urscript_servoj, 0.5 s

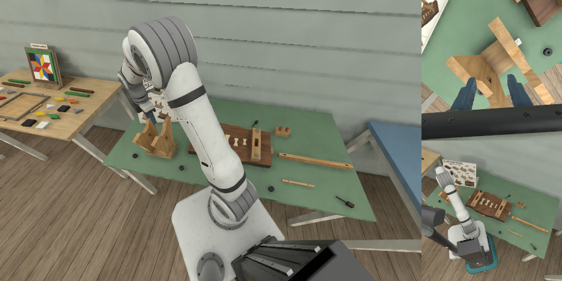R joints -16 28 97 -1 54 89, 588 154 254, 1 -1 -100, -95 -31 -1, 49. Torso joints 535. Base. Camera -11 117 777, 52 -27 -81, -46 -89 0
servoj([-0.2875, 0.4943, 1.6901, -0.0116, 0.9490, 1.5516])
rq_move(141)
set_torso([0.535])
set_base([0.000, 0.000, 0.0000])

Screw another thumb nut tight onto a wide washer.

servoj([-0.4871, 0.6485, 1.4663, -0.0092, 1.0125, 1.2035])
set_base([0.000, 0.000, -0.0001])
